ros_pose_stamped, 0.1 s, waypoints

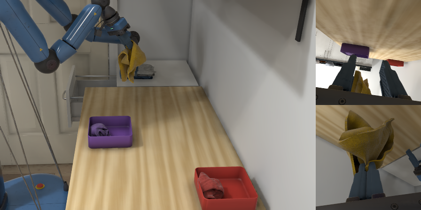R 547 3 1093, 51 10 -85, -62 73 -29, 4. L 565 184 902, -10 -84 -53, 99 -12 0, 45. Base. Camera 453 -1630 1590, 13 89 -43, 99 -12 3
right_pose: {position: {x: 0.5470, y: 0.0028, z: 1.0933}, orientation: {x: -0.363, y: 0.892, z: -0.053, w: 0.266}}
right_gripper: {position: 0.0045}
left_pose: {position: {x: 0.5655, y: 0.1835, z: 0.9019}, orientation: {x: 0.655, y: 0.579, z: -0.363, w: 0.322}}
left_gripper: {position: 0.0445}
base: {forward: 0.0000, left: 0.0000, turn_left: 0.000}

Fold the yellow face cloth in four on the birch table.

right_pose: {position: {x: 0.5469, y: 0.0027, z: 1.0937}, orientation: {x: -0.360, y: 0.892, z: -0.049, w: 0.268}}
right_gripper: {position: 0.0000}
left_pose: {position: {x: 0.5653, y: 0.1849, z: 0.9024}, orientation: {x: 0.655, y: 0.583, z: -0.360, w: 0.318}}
base: {forward: 0.0002, left: -0.0005, turn_left: 0.000}
